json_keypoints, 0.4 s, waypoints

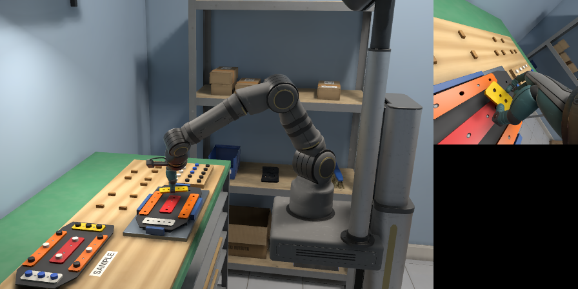R 491 49 64, 0 1 -100, 29 -96 0, 18, tips 14 18 91, 15 59 92, 5 37 53. Base. Camera 155 1283 608, 15 -94 -30, -99 -16 1
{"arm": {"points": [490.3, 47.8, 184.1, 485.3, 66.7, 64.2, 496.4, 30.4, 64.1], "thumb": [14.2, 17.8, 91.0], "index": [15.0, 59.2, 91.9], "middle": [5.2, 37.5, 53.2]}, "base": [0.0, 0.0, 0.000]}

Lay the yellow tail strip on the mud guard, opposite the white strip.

{"arm": {"points": [489.2, -21.8, 173.0, 489.8, -10.4, 53.1, 489.8, -33.2, 53.0], "thumb": [14.2, 24.1, 88.7], "index": [15.9, 51.4, 88.7], "middle": [5.2, 37.5, 53.1]}, "base": [0.0, -0.2, 0.000]}
